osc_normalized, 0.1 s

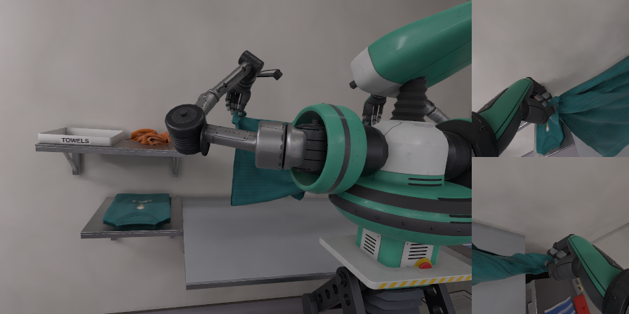R 483 -294 1339, 13 -14 -98, 87 -47 18, 0, tips 18 47 121, 22 60 125, 4 57 124, -13 54 122, -27 56 110. L 485 275 1336, 27 0 -96, -96 1 -27, 1, tips 16 -44 122, 18 -61 126, 3 -59 125, -12 -55 122, -28 -55 109. Base. Camera -476 514 1354, 95 -24 -19, -22 -97 9

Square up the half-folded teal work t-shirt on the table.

[-0.014, -0.001, -0.005, 0.004, 0.021, -0.101, 1.00, 0.000, 0.000, 0.000, 0.000, 0.000, 0.000, 0.000, 0.000, 0.000, 0.000, 0.000, 0.000, 0.000, 0.000, 0.000, -0.016, 0.001, -0.003, 0.000, 0.000, 0.000, 1.00, 0.000, 0.000, 0.000, 0.000, 0.000, 0.000, 0.000, 0.000, 0.000, 0.000, 0.000, 0.000, 0.000, 0.000, 0.000, 0.000, 0.000, 0.000]
